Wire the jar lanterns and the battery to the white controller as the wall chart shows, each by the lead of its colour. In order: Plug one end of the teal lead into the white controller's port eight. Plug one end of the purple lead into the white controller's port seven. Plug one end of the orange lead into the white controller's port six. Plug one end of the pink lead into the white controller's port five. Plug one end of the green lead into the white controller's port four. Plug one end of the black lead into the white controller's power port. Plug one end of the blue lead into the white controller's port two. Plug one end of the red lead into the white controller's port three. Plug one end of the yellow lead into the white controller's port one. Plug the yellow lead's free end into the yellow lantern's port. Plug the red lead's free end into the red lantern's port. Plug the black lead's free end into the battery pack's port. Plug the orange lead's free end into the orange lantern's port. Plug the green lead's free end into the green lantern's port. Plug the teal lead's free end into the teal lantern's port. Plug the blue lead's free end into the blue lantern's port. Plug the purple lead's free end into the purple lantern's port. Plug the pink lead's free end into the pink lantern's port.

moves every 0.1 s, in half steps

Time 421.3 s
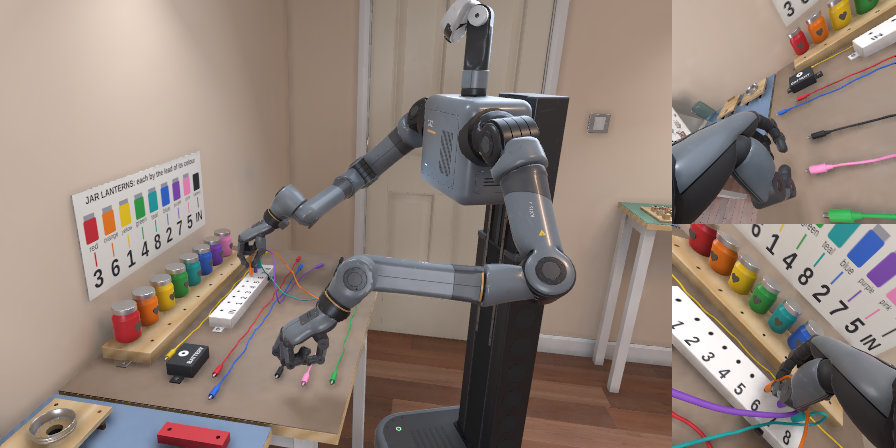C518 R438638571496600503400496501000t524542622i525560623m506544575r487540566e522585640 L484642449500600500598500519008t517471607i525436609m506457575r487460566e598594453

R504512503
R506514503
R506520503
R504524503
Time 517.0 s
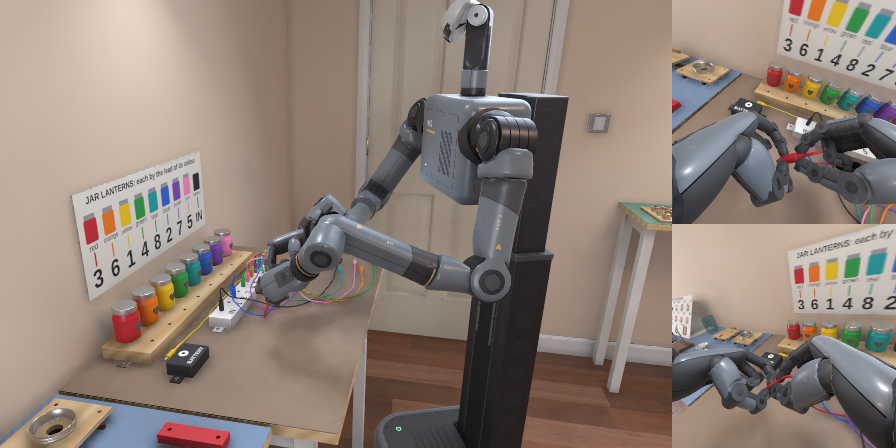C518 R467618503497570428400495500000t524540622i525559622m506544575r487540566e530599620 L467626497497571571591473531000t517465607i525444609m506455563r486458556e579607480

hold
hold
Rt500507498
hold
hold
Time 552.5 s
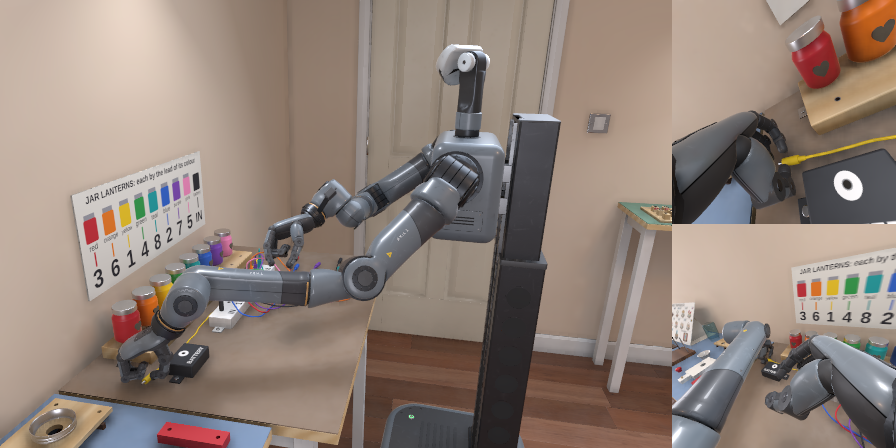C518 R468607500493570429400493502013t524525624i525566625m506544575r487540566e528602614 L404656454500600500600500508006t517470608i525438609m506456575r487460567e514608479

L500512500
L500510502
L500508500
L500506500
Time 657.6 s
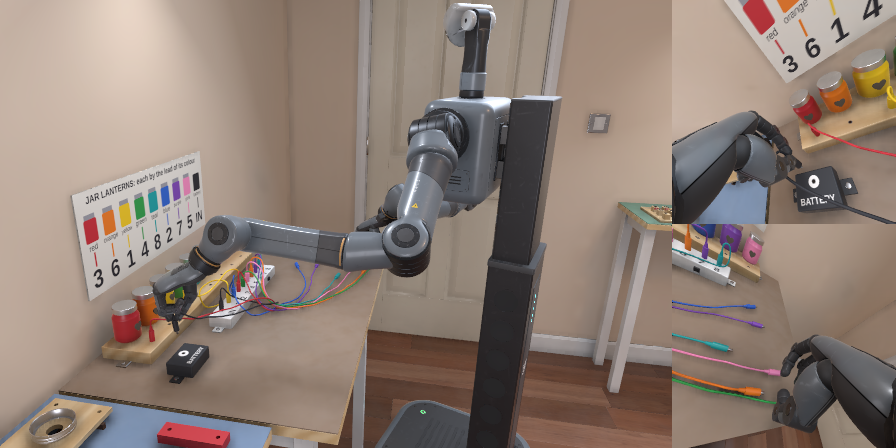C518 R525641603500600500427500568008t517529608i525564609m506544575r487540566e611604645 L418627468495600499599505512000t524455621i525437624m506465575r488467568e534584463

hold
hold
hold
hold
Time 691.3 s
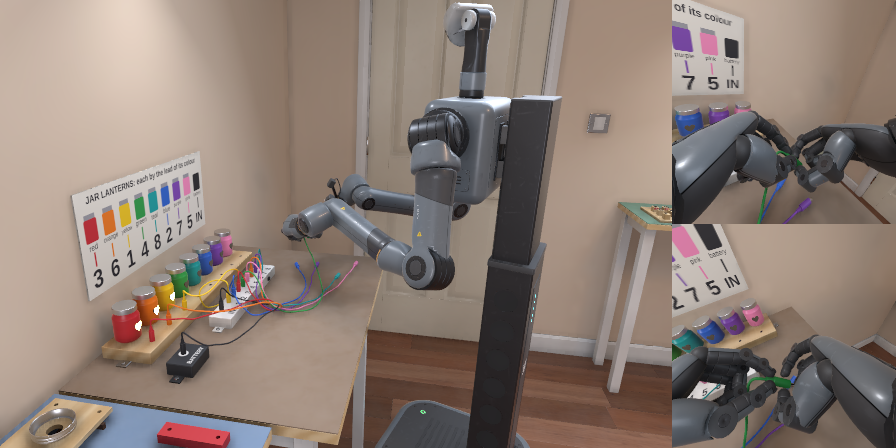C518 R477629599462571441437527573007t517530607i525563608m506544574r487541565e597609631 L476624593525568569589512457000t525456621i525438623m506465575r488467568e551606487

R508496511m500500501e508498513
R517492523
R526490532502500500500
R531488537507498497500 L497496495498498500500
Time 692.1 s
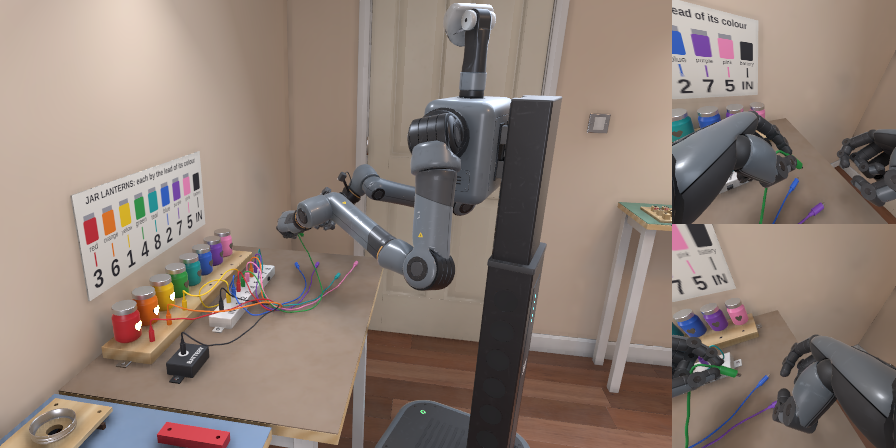C518 R489626611469581450436521574007t517530607i525563609m506544575r487541566e605606640 L471620588518573566594507466000t525456621i525438623m506465575r488467568e551607490

R548502515524492487500e516490527 L452480457480472495500
R548508503524494487500e516492518 L450482456480472497500
R544518488524494487500 L448484456478470497500
R536524475524492487500 L448488454478470495500
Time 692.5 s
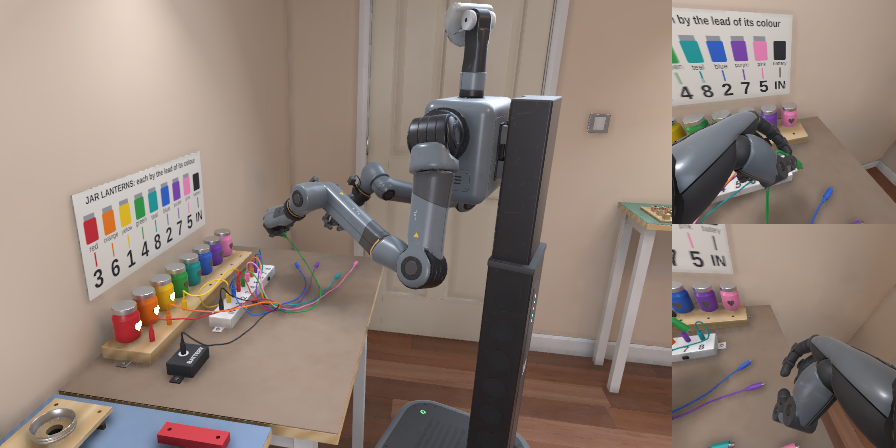C518 R499628613478591464434513574007t517530607i525563609m506544575r487541566e608605644 L460617578507582557599500487000t525456621i525438623m506465575r488467568e547608495

R527528463524492487500 L448492454478470495500
R516530456524492487500 L446494454478470495500
R509530453524494487500 L446494456478470495500
R503528450522494487500 L448496456478470495500
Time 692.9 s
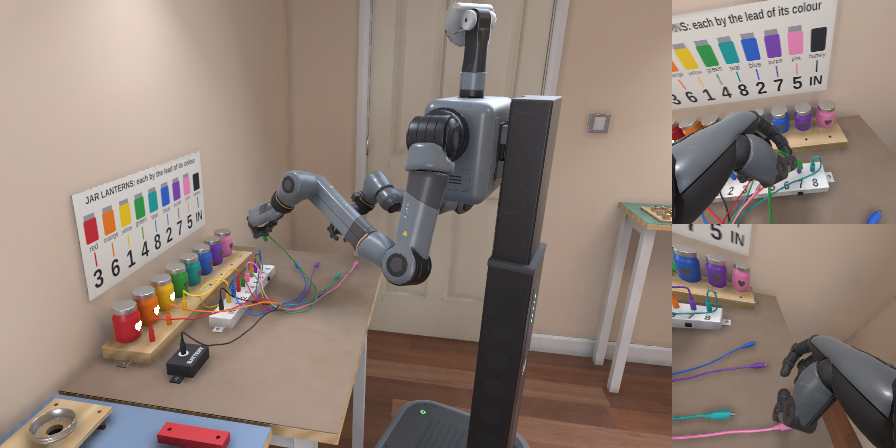C518 R504634605489597481431506572007t517530607i525563609m506544575r487541566e603606641 L448616568500589545599495509000t525456621i525438623m506465575r488467568e539608499

R499526449522492487500 L448496456478472497500
R496524455522492489500 L448498456480472497500
R495520463518494490500e458500480 L446502456480470495500
R496514469513496494500 L448506456478470495500
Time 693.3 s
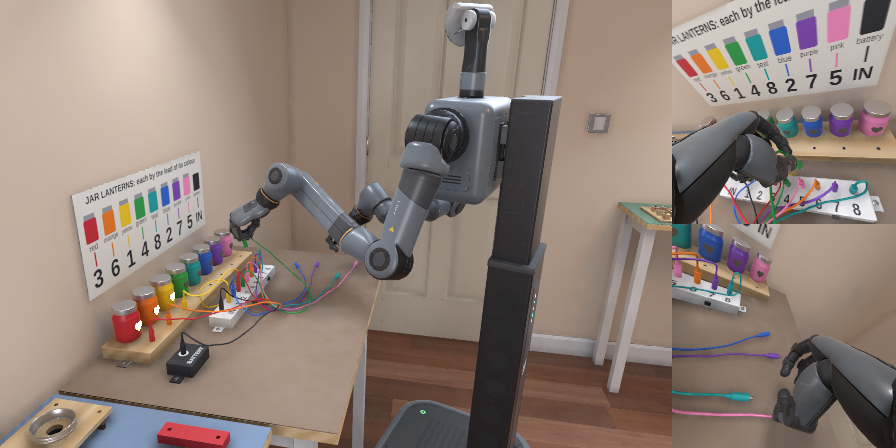C518 R504640595498600496428501569007t517530607i525563609m506544575r487541566e594607635 L436616558495595530595495531000t525456621i525438623m506465575r488467568e529606503

R495510479509498495500 L448506456478470495500
R498508488505498497500 L447508458478470495500e450482513
R499502494502498498500 L447512458478472497500e450478511
R500500498 L447516458480472497500
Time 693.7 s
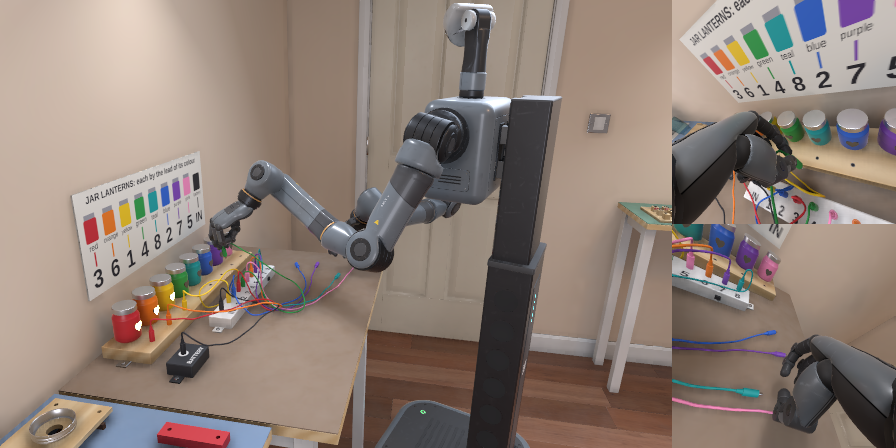C518 R503641592500600501427500568007t517530607i525563609m506544575r487541566e591607633 L425618548494599513585499552000t525456621i525438623m506465575r488467568e519602506

L449520460480472495500
L456524466482474495500
L466524471484478498500
L471526476488484498500
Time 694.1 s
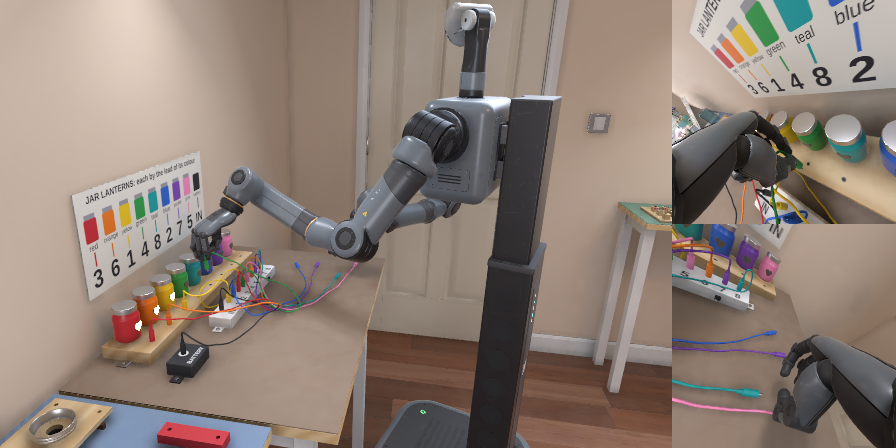C518 R503641592500600501427500568007t517530607i525563609m506544575r487541566e591607633 L415623539496600499574504567000t525456621i525438623m506465575r488467568e511598511

L475534478
L478540483
L488536488
L495524495
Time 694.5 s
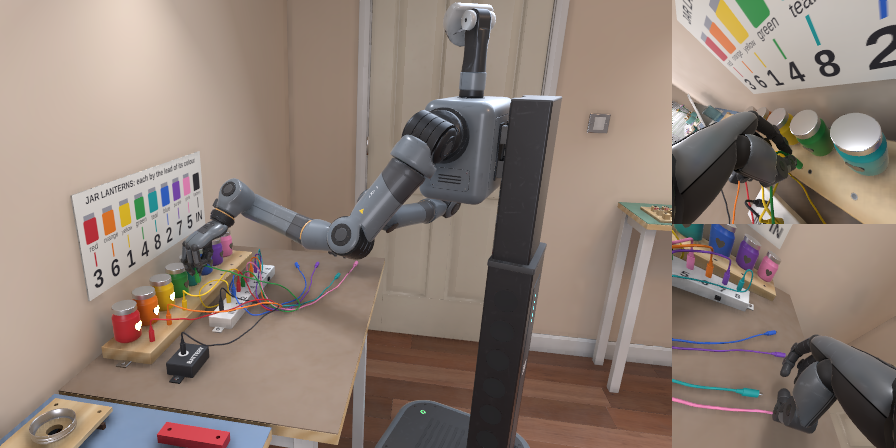C518 R503641592500600501427500568007t517530607i525563609m506544575r487541566e591607633 L410631536497600496572505569000t525456621i525438623m506465575r488467568e509597511

L500512498
L502504500
hold
hold
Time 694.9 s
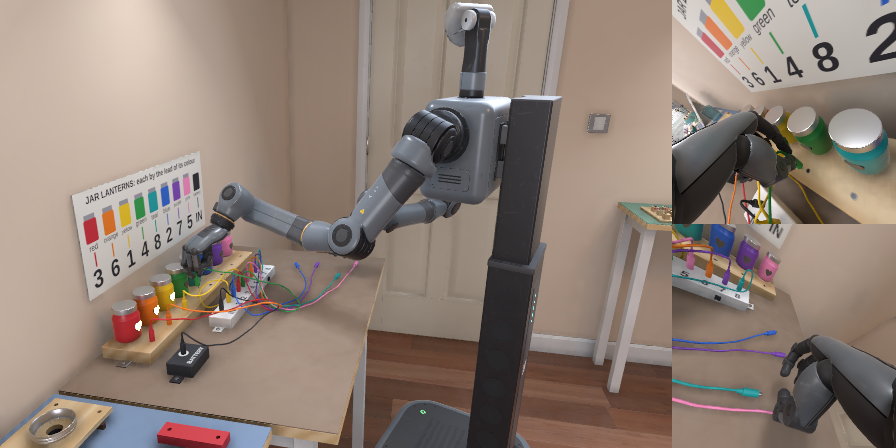C518 R503641592500600501427500568007t517530607i525563609m506544575r487541566e591607633 L411633535496600496572505569000t525456621i525438623m506465575r488467568e509597511

hold
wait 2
L501506506495500503500
L504514513489500507500
L505516511489500508500
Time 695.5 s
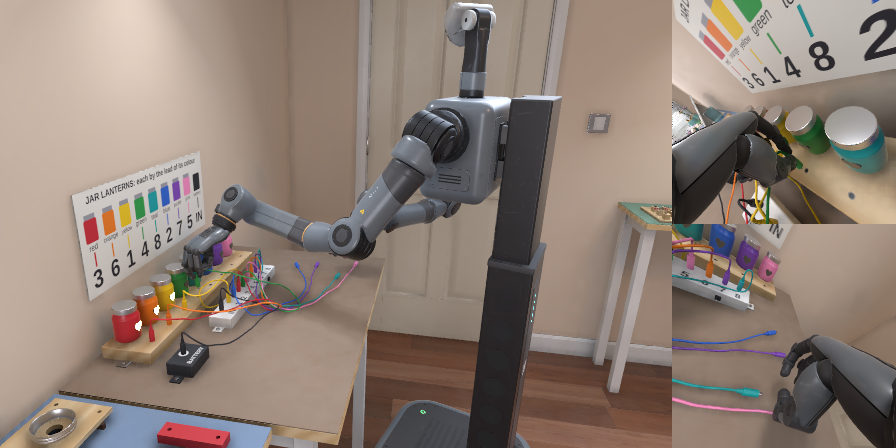C518 R503641592500600501427500568007t517530607i525563609m506544575r487541566e591607633 L411634536494600493572509569000t525456621i525438623m506465575r488467568e510598512

L503514507491500507500
L502514500495500503500
L498512498
L499510496
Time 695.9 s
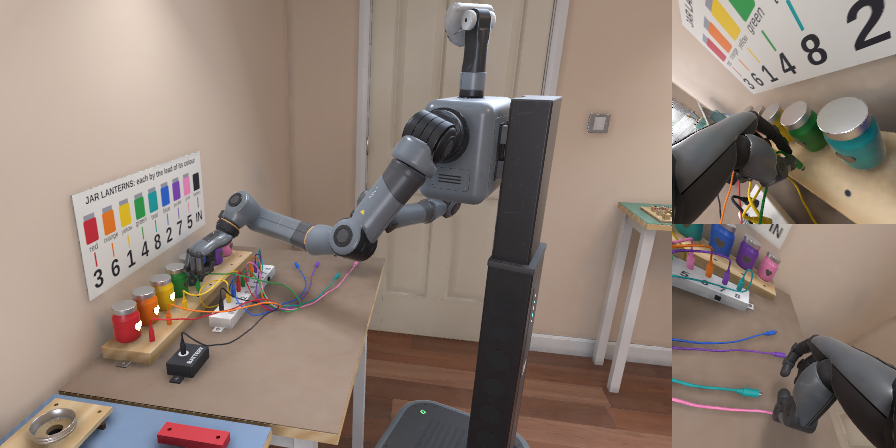C518 R503641592500600501427500568007t517530607i525563609m506544575r487541566e591607633 L411637537491599489571514569000t525456621i525438623m506465575r488467568e510598512

L499506496
L501506496
L501506496
L500508498
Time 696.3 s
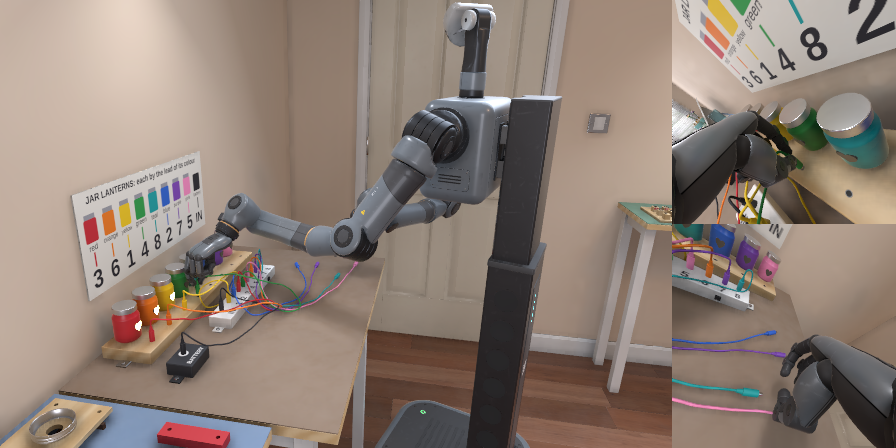C518 R503641592500600501427500568007t517530607i525563609m506544575r487541566e591607633 L411638536491599489571514569000t525456621i525438623m506465575r488467568e511598512

L502510498
L502512500
L502514500
hold
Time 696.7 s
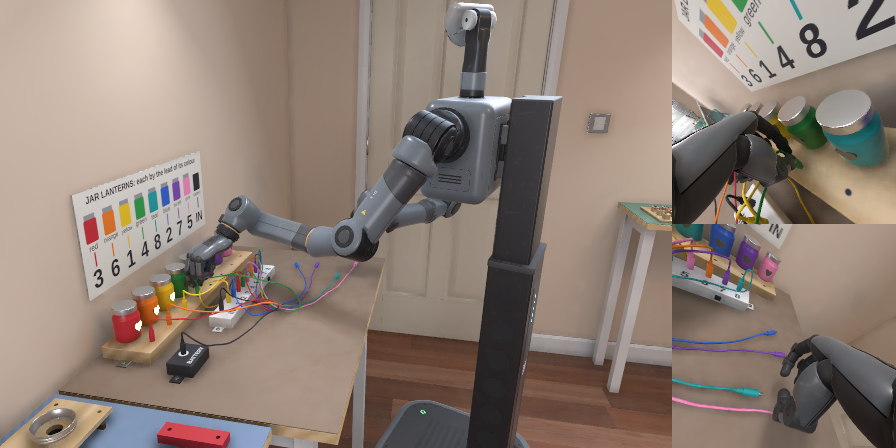C518 R503641592500600501427500568007t517530607i525563609m506544575r487541566e591607633 L411639536490599489571515569000t526455620i525437623m506465575r488467568e511599512

hold
hold
hold
L502510498
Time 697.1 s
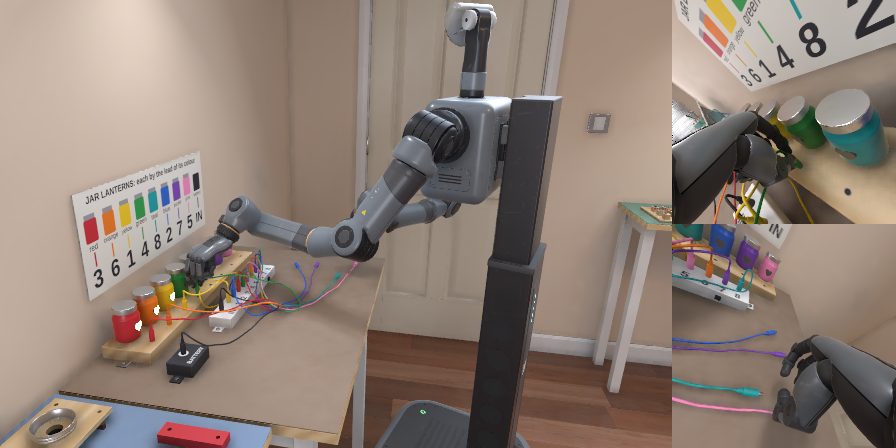C518 R503641592500600501427500568007t517530607i525563609m506544575r487541566e591607633 L411640536490599489571515569000t526455620i525437623m506465575r488467568e511599512

L502512500
L502518500
L502524498
L502526498t499495499
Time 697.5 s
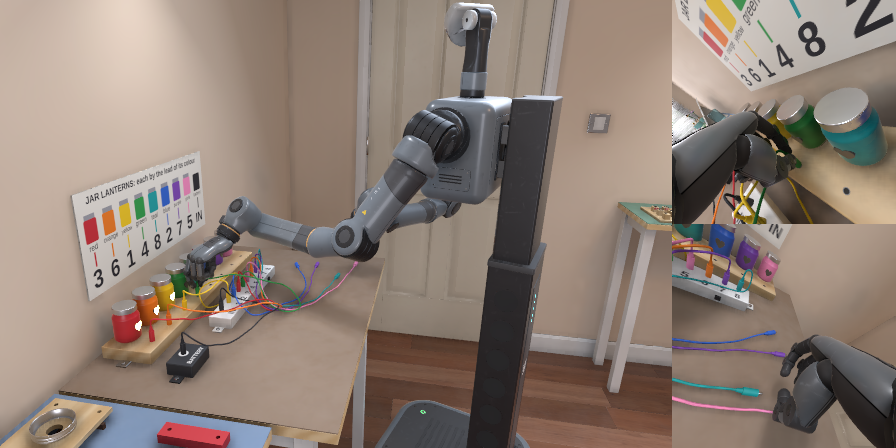C518 R504641592500600501427500568007t517530607i525563609m506544575r487541566e591607633 L411640536489599489571515569000t526454620i525436624m506465575r488467568e511599512

L502528498t499495499
Li499508498
Lt499494498
L500508498t499495499
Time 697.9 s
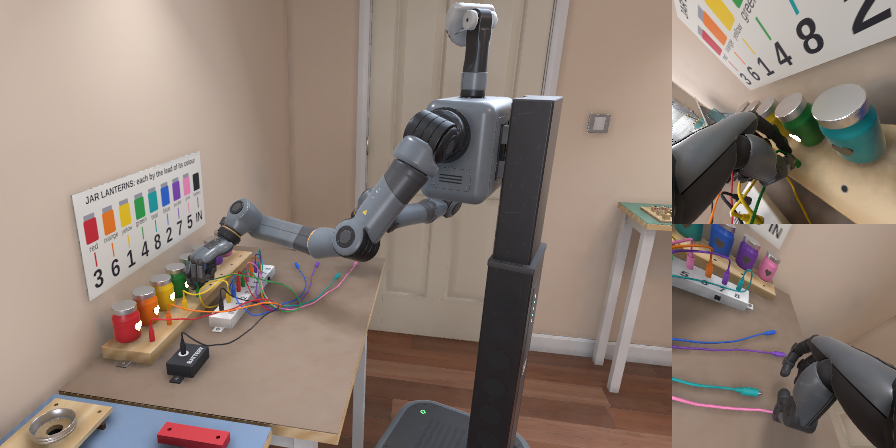C518 R504641592500600501427500568007t517530607i525563609m506544575r487541566e591607633 L411641536489599489571515569000t525454620i525436624m506465575r488467568e511599512

L501498496
L501498496
Lt501495498
L502500498
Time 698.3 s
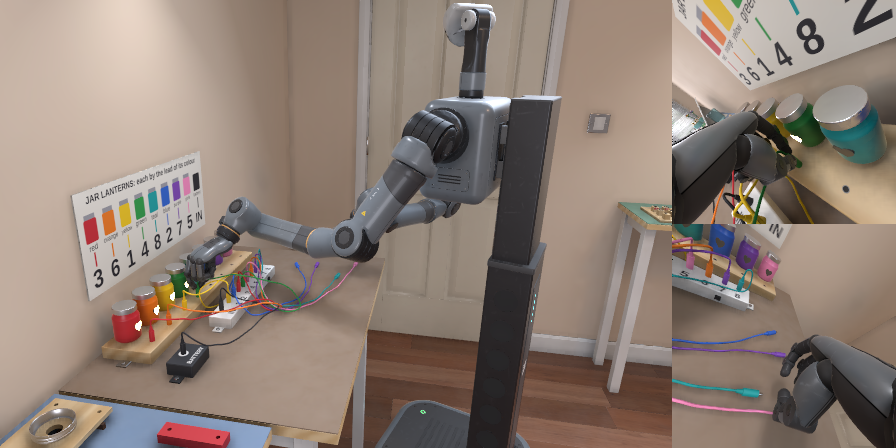C518 R503641592500600501427500568007t517530607i525563609m506544575r487541566e591607633 L411641536491599489571514569000t525455622i525437624m506465575r488467568e512599512

hold
Lt498510503i500497500
Lt501507501
Lt502508501
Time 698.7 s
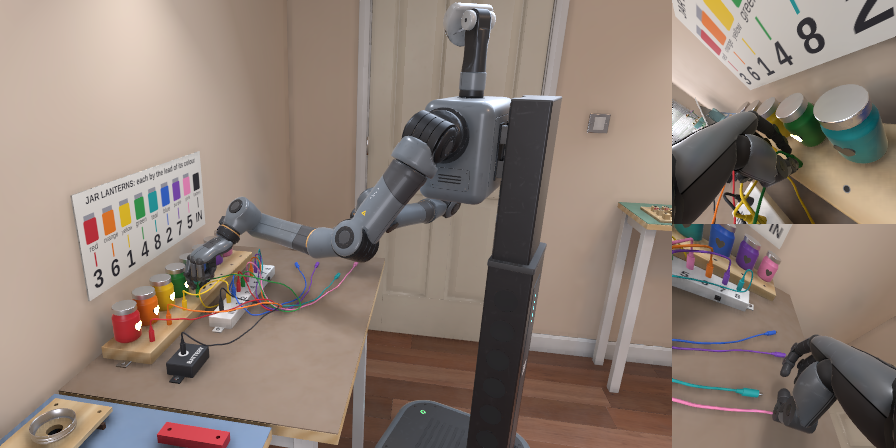C518 R503641592500600501427500568007t517530607i525563609m506544575r487541566e591607633 L411641536491599489571514569000t525461623i525434624m506465575r488467568e511599512

Lt502506501i500497500
Lt499507501
Lt498508501i500500501
Lt498507500
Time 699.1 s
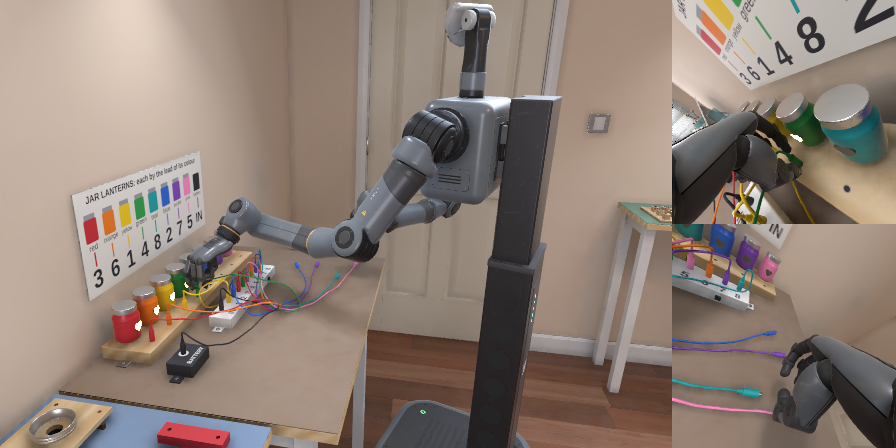C518 R503641592500600501427500568007t517530607i525563609m506544575r487541566e591607633 L411641536491599489571514569004t525469624i525432624m506465575r488467568e512599512

Lt499507500
Lt499504500
hold
hold
R497518492 L500484500e495496493
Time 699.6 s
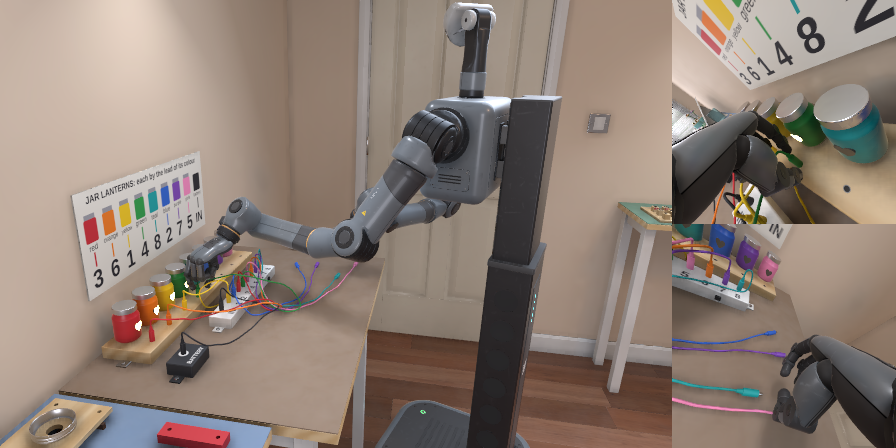C518 R503641592500600501427500568007t517530607i525563609m506544575r487541566e591607633 L411641536491599489571514569008t524474624i525433625m506465575r488467568e511599512

R494536485500498500500 L500464500e493494491
R493544481 L500446500e491494493
R494542483498498500500 L502436500
R497536490498498500500 L502436500
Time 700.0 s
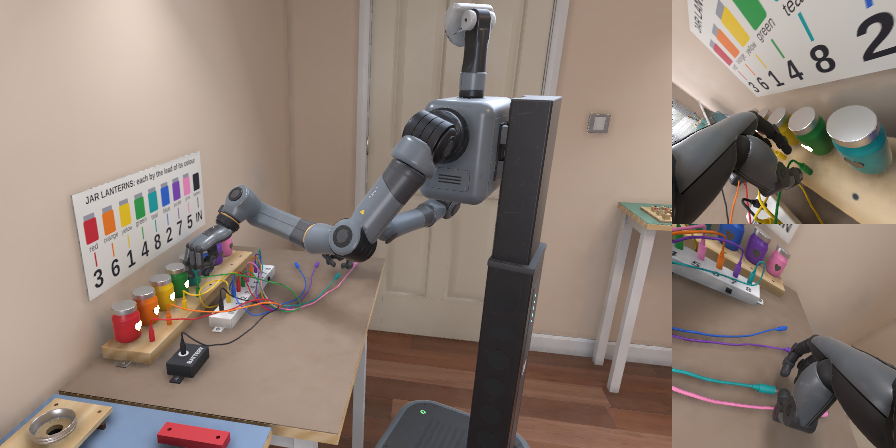C518 R502650589501600500426500567007t517530607i525563609m506544575r487541566e590607630 L411631536491599489571514569008t524474624i525433625m506465575r488467568e510598510

R499528496 L500448500
R500520498 L500472502
R500516498 L500490502
R500514500
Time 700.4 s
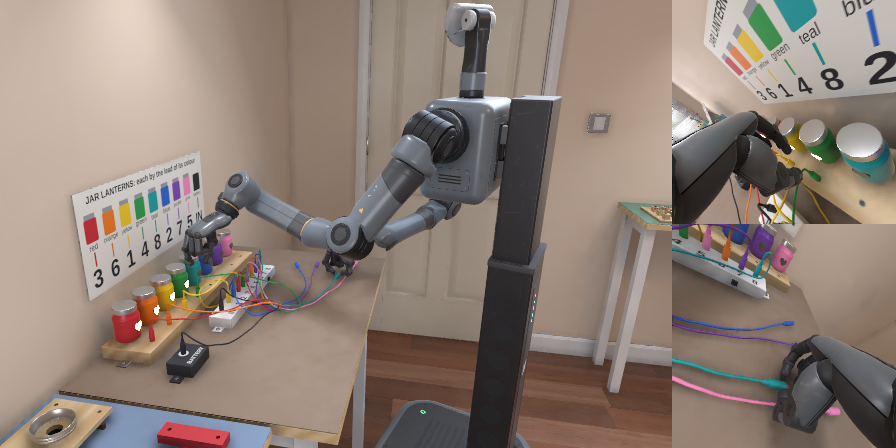C518 R502655588500600500426500567007t517530607i525563609m506544575r487541566e590608630 L411623536491599489571514569008t524474624i525433625m506465575r488467568e509597511

R500512500
R500508500
R500506500
R500506500500498500500
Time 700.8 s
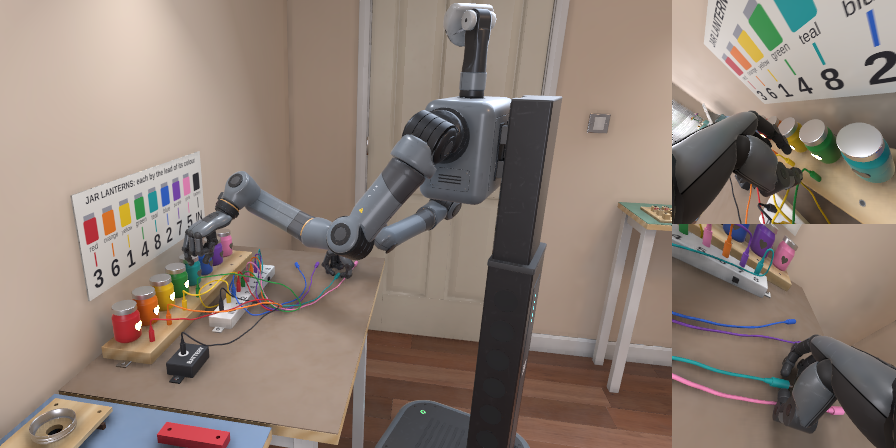C518 R502656588500600500426500567007t517530607i525563609m506544575r487541566e590608629 L412623536491599489571514569008t524474624i525433625m506465575r488467568e508597511

Rt501500501
hold
hold
R502504500t501503500i500497500
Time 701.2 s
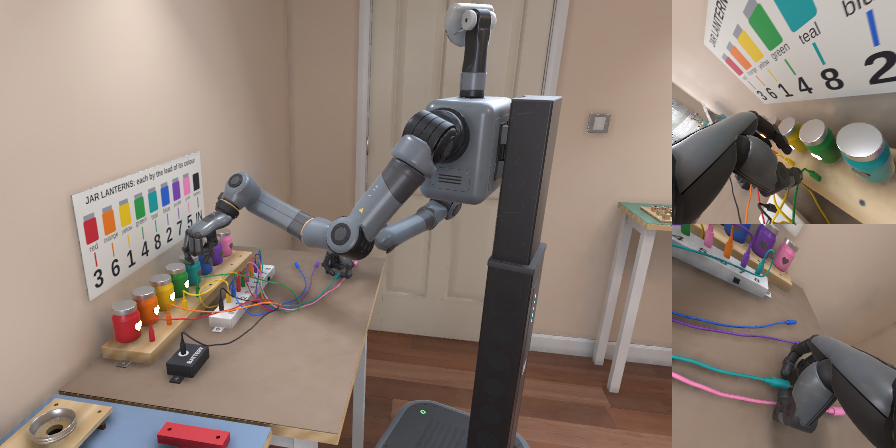C518 R501656588500600500425500566007t517530607i525563609m506544575r487541566e590608630 L412623536491599489571514569008t524474624i525433625m506465575r488467568e508597511

Rt501504500i500495500
R500502500t500504500
Ri500495500
Rt500502500i500495500
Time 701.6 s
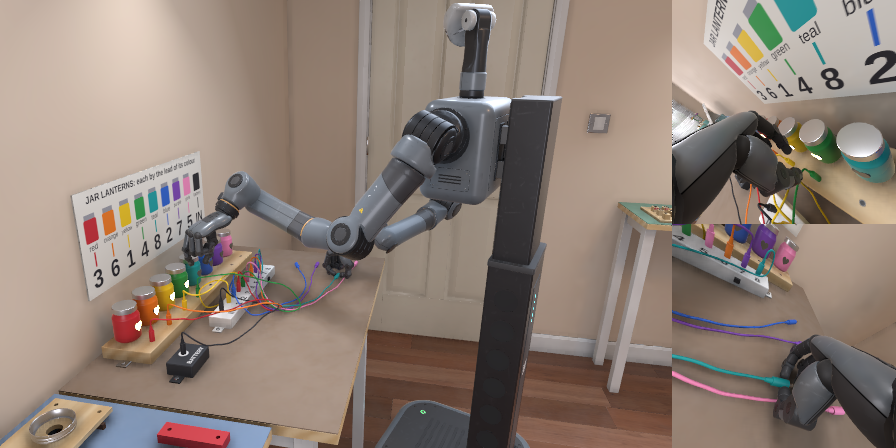C518 R502656588500600500425500566002t517533607i525558609m506544575r487541566e590608630 L412623536491599489571514569008t524474624i525433625m506465575r488467568e509597511

Rt500499500i500498500
Rt501501499i500498499
Rt501504498i500496497m500500497r500500497
hold
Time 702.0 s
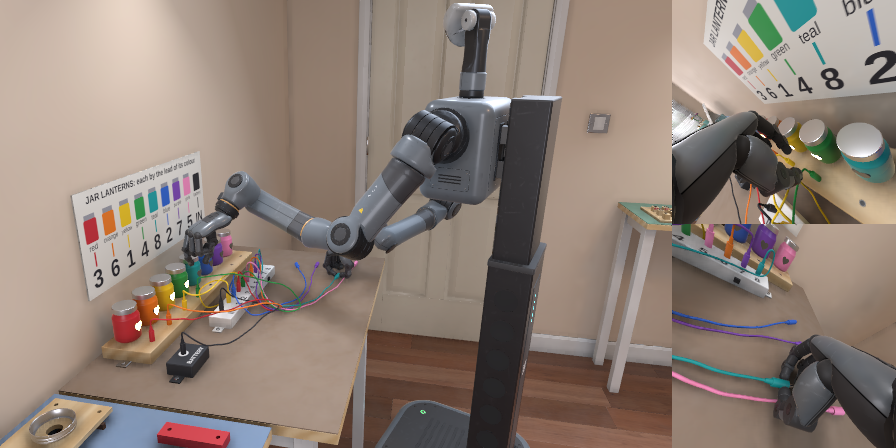C518 R501656588500600500425500566001t517533607i525556608m506544574r487541566e590608630 L411623536491599489571514569008t524474624i525433625m506465575r488467568e509597511

Rt501505499i500496498m500500497
Rm500500497r500500497
Rm500500497
R500500502t501505498i500495498m500500497r500500497 L502500502
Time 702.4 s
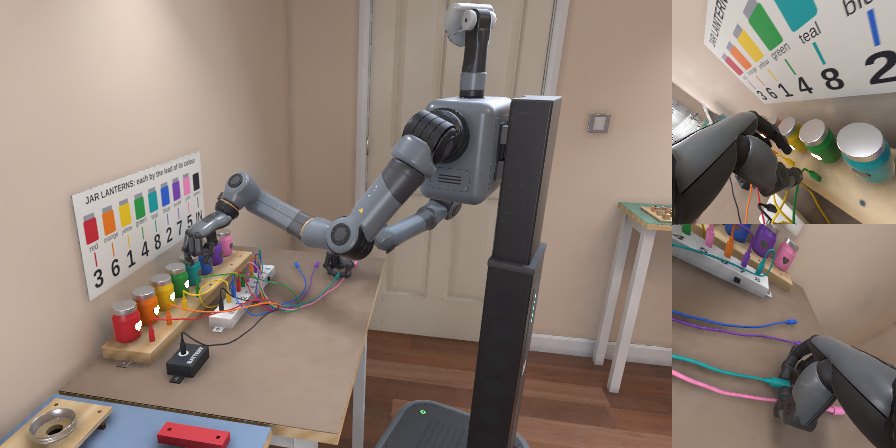C518 R502656588500600500425500566000t517533607i525556608m506544570r487541562e590608630 L412623536491599489571514569008t524474624i525433625m506465575r488467568e509597511

R500486502t501507497i499493497m500500497r500500497 L518494515506510501500
R500466502m500500497e493496507 L535488527514522502500
R496442501t501508497m500500497r500501497 L548484535518528501500
R493428503498502502500m500500497 L551484540520530501500
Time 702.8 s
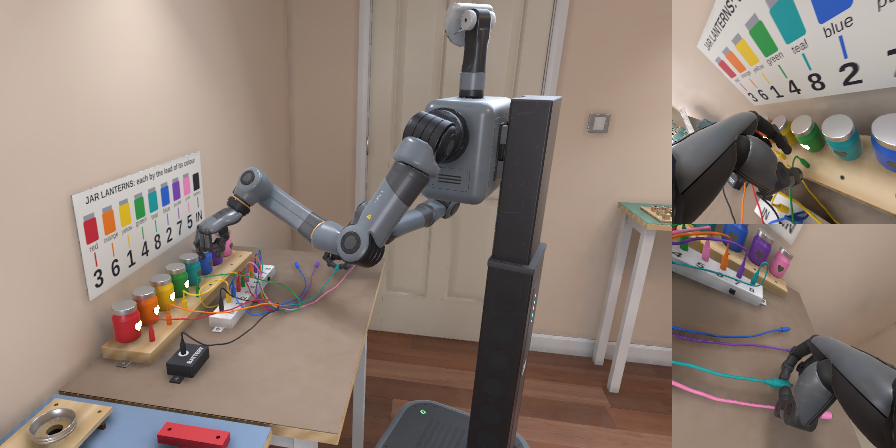C518 R501647588500600500425500566000t516534607i525555608m506544566r487541558e589607631 L419621543489599501581508558008t524474624i525433625m506465575r488467568e514600507

R489432505489504507500r500501498 L553486542522532501500
R487444508478508511500i499493496m500501498r500501499 L551486542522532501500e542516472
R484454514472510514500 L551488542520532501500
R479460517469510516500 L552488544520532501500
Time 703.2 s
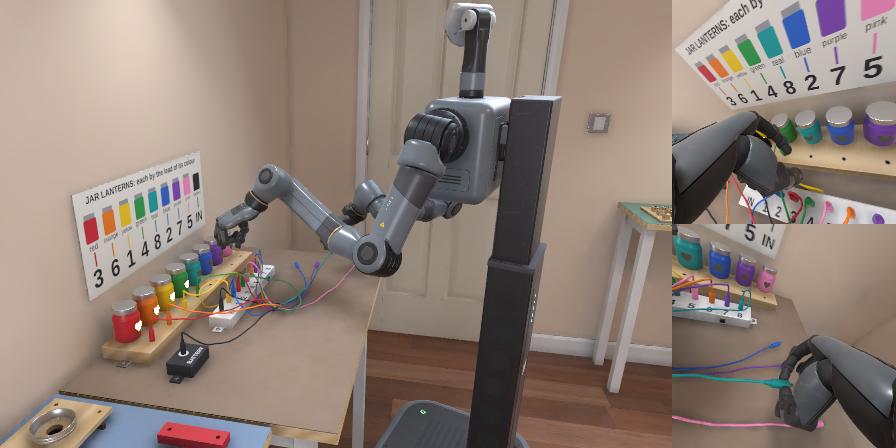C518 R497636590491598483429506570000t516534607i525555609m506545564r486542557e591607632 L430618552490598519593502537008t524474624i525433625m506465575r488467568e524604502

R473466518469510516500e518500513 L552488544522532499500
R467470520469510516500 L550490544522532499500
R463478521469510516500 L548492543522532501500
R461486521469510516500 L550492544522532501500
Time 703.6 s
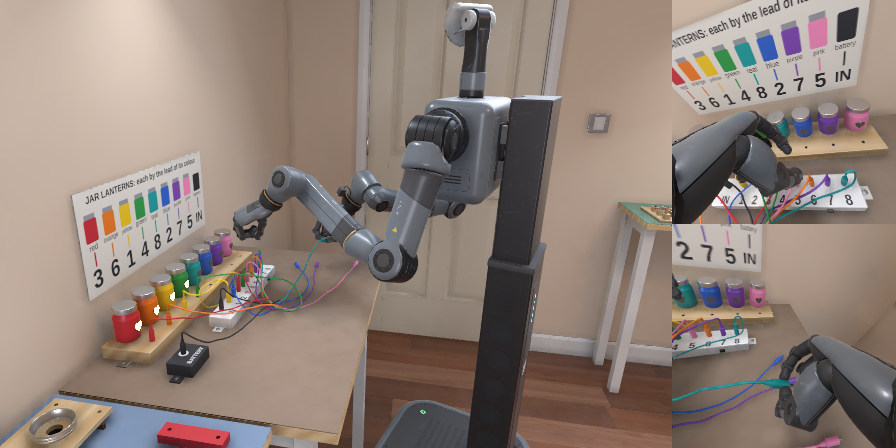C518 R490630593478590462433514573000t516534607i525555609m506545564r486542557e595608633 L441616563496593536599498514008t524474624i525433625m506465575r488467568e533606498

R458492522469510516500 L552492544522532501500
R458496522469510516500 L552494544522532501500
R460500523469510516500 L550496544520532499500
R465502519474508514500 L548498543520532499500
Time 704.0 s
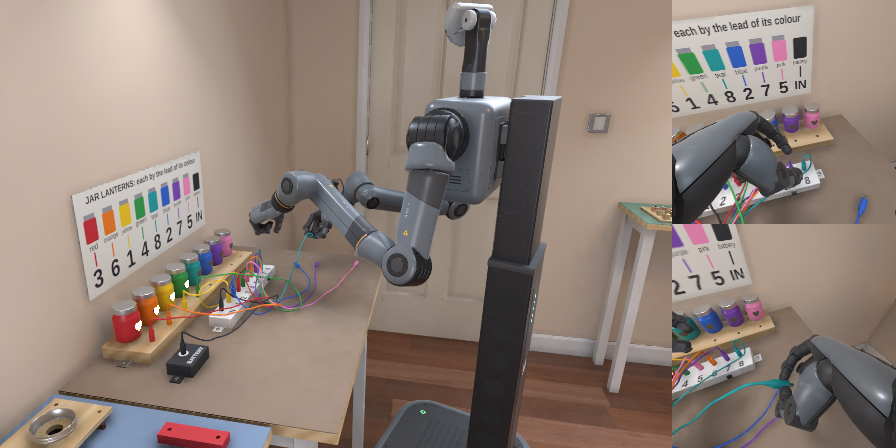C518 R480629598466576445436524573000t516534607i525555609m506545564r486542557e597608632 L453614573506586550600498490008t524474624i525433625m506465575r488467568e540607495

R476504515482506510500 L548500543522532501500
R487502508489506507500e502500502 L550500544522532501500
R493502503e501500504 L552502544522532501500
R498500502 L550506544520532501500
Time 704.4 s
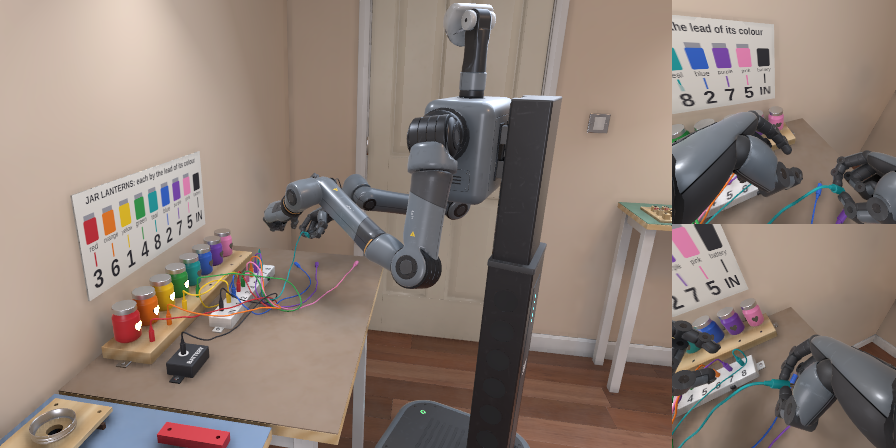C518 R477629599461571441437526573000t516534607i525555609m506545564r486542557e598608633 L464614583518578560594503467008t524474624i525433625m506465575r488467568e545607492

L543510538518530499500
L538514534518526499500
L536522529512516500500
L533528527506508501500
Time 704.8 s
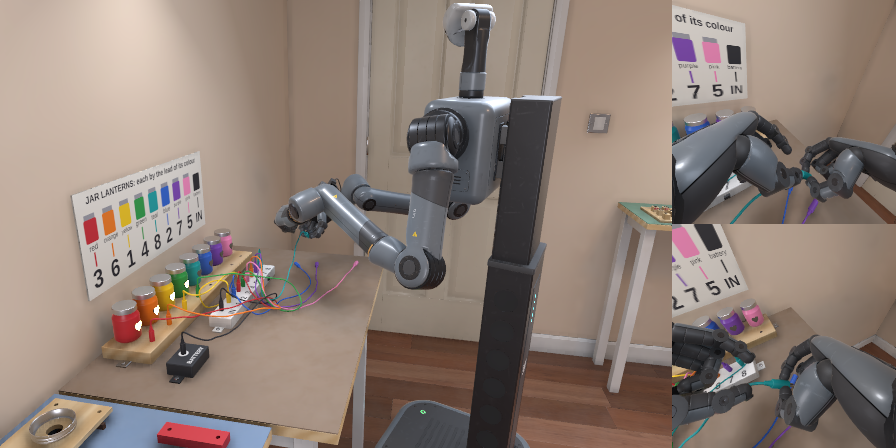C518 R477629599461571441437526573000t516534607i525555609m506545564r486542557e597608633 L473618590528571564588507453008t524474624i525433625m506465575r488467568e547606490

L520532515
L508532503
L500524498
hold
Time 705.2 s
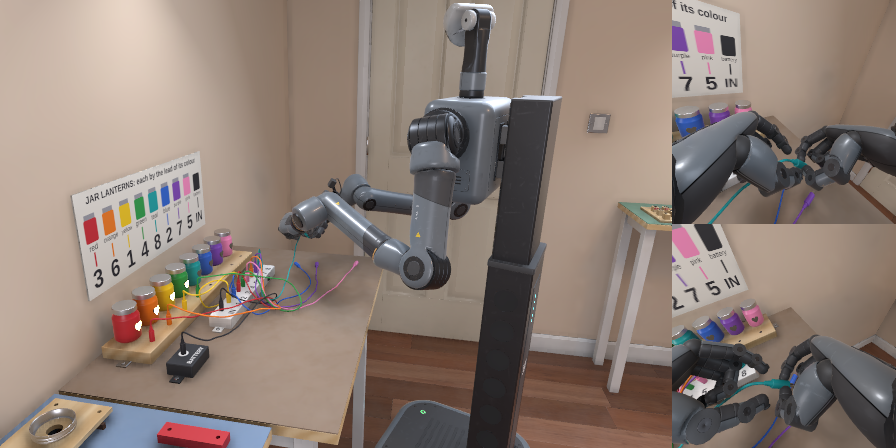C518 R477629599461571441437526573000t516534607i525555609m506545564r486542557e598608632 L475623591529571565588508453008t524474624i525433625m506465575r488467568e549607491

hold
L500500500
hold
hold
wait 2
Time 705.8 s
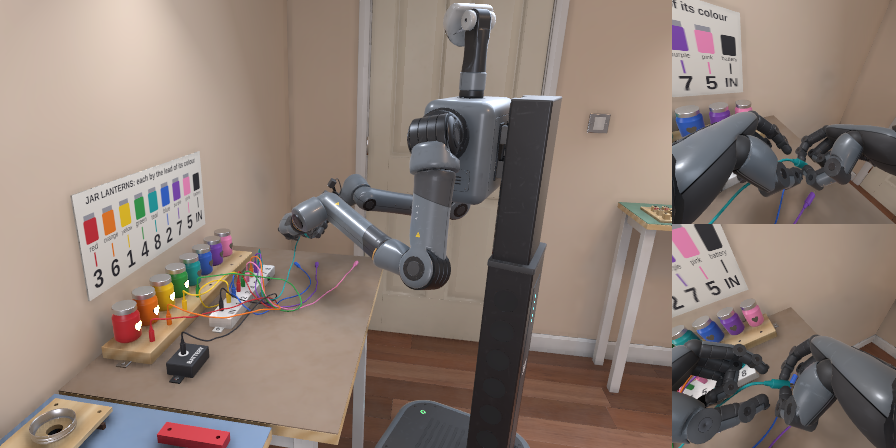C518 R477629599461571441437526573000t516534607i525555609m506545564r486542557e598608632 L475623591529571565588508453008t524474624i525433625m506465575r488467568e549607491

L506504503506498501500
L511506508510496501500
L513506508510494499500
L509504505508494499500
